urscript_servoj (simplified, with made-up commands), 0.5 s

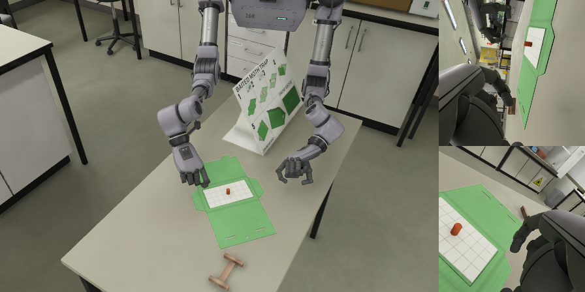R joints 42 -6 61 23 -68 -41, 693 -128 60, 10 8 -99, 74 66 13, 29, tips 15 16 108, 24 76 110, 5 44 74, -11 40 66, -27 38 60. L joints 14 0 95 39 -54 -88, 632 182 57, 73 6 -68, -31 92 -25, 29, tips 15 -16 108, 24 -77 110, 5 -43 74, -11 -40 66, -27 -37 59. Torso joints 478. Base. Camera 1448 100 921, -73 -15 -67, -21 98 1
right: servoj([0.7323, -0.1035, 1.0728, 0.4056, -1.1916, -0.7171])
right: rq_move(179)
right: set_thumb([0.015, 0.016, 0.108])
right: set_index([0.024, 0.076, 0.110])
right: set_middle([0.005, 0.044, 0.074])
right: set_ring([-0.011, 0.040, 0.066])
right: set_little([-0.027, 0.038, 0.060])
left: servoj([0.2502, -0.0031, 1.6667, 0.6739, -0.9359, -1.5443])
left: rq_move(179)
left: set_thumb([0.015, -0.016, 0.108])
left: set_index([0.024, -0.077, 0.110])
left: set_middle([0.005, -0.043, 0.074])
left: set_ring([-0.011, -0.040, 0.066])
left: set_little([-0.027, -0.037, 0.059])
set_torso([0.478])
set_base([0.000, 0.000, 0.0000])

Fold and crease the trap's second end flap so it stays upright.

right: servoj([0.7311, -0.0942, 0.9991, 0.4284, -1.1264, -0.7546])
right: rq_move(178)
right: set_thumb([0.016, 0.017, 0.109])
right: set_middle([0.005, 0.043, 0.075])
right: set_ring([-0.011, 0.040, 0.067])
left: servoj([0.5508, -0.1419, 1.3604, 0.3883, -1.0615, -0.9990])
left: rq_move(178)
left: set_thumb([0.015, -0.016, 0.109])
left: set_middle([0.005, -0.044, 0.073])
set_base([0.000, 0.000, 0.0003])
